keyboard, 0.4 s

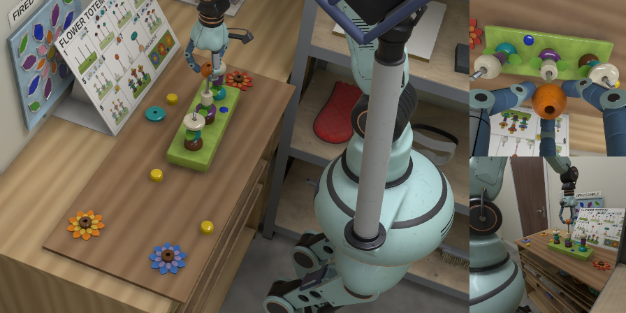R 23 1154 1322, 1 100 0, -64 0 -77, 34, tips 0 -24 146, 22 13 146, -21 12 146. Base. Camera 1378, 6 74 67, 100 -8 0

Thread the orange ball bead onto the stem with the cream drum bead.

> f53 x15
